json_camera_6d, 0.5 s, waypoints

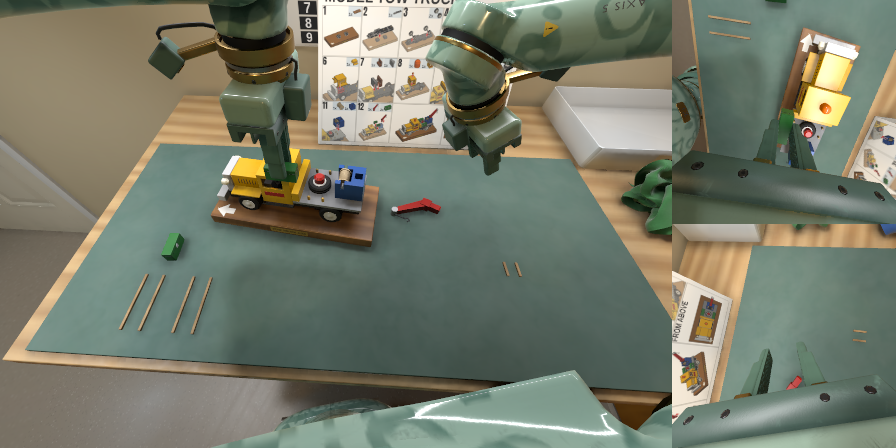R 245 -109 455, 49 37 79, 29 79 -55, 35. L -75 -82 366, -1 58 81, 15 -80 58, 16. Base. Head -10 55. Camera 436, 0 -57 -82
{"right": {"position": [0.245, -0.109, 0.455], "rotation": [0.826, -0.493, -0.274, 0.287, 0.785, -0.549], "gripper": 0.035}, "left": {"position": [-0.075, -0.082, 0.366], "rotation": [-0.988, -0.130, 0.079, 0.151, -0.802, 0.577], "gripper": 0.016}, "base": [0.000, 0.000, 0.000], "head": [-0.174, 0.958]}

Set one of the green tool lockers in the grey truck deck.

{"right": {"position": [0.245, -0.109, 0.455], "rotation": [0.826, -0.493, -0.274, 0.287, 0.785, -0.549], "gripper": 0.035}, "left": {"position": [-0.030, -0.068, 0.420], "rotation": [-0.983, -0.153, 0.104, 0.185, -0.803, 0.566], "gripper": 0.000}, "base": [0.000, 0.000, 0.000], "head": [-0.174, 0.958]}
